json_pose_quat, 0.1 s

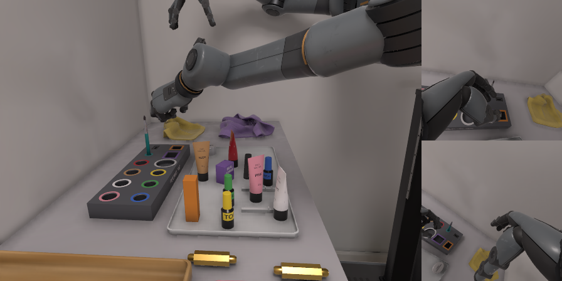R 603 -69 1176, 0 0 -100, 100 0 0, 96, tips 17 -13 122, 29 106 123, 6 107 125, -18 107 121. L 635 104 950, 5 -77 -63, -97 -18 14, 28, tips 17 -23 124, 25 -67 125, 6 -67 125, -13 -40 66. Camera 428 842 1108, 14 -94 -31, -99 -13 -4
{"right": {"position": [0.603, -0.069, 1.176], "rotation": [0.000, -0.707, -0.707, 0.000], "gripper": 0.096, "thumb": [0.017, -0.013, 0.122], "index": [0.029, 0.106, 0.123], "middle": [0.006, 0.107, 0.125], "ring": [-0.018, 0.107, 0.121]}, "left": {"position": [0.635, 0.104, 0.950], "rotation": [0.320, 0.712, -0.555, 0.287], "gripper": 0.028, "thumb": [0.017, -0.023, 0.124], "index": [0.025, -0.067, 0.125], "middle": [0.006, -0.067, 0.125], "ring": [-0.013, -0.040, 0.066]}}

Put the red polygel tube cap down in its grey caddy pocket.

{"left": {"position": [0.605, 0.101, 0.946], "rotation": [0.265, 0.739, -0.574, 0.234], "gripper": 0.026, "thumb": [0.017, -0.024, 0.124], "index": [0.025, -0.067, 0.124], "middle": [0.006, -0.066, 0.125]}}
